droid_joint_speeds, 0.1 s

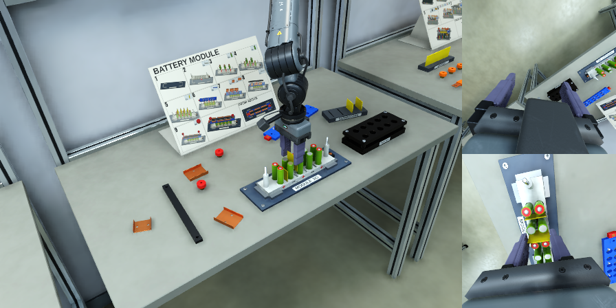R joints 25 62 -61 79 -53 -18 -49, 351 -472 89, -1 1 -100, -62 -78 0, 43. L joints 115 -8 -125 114 -46 8 -152, 318 -39 348, 0 0 -100, 0 -100 0, 94. Torso joints 711. Base. Camera 1215 -317 747, -75 -30 -59, -31 95 -8

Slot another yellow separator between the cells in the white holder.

[-0.01, -0.15, -0.05, -0.24, 0.12, 0.02, -0.13, 0.65, 0.00, 0.00, 0.00, 0.00, 0.00, 0.00, 0.00, 0.00, 0.000, 0.000, 0.000, 0.00]
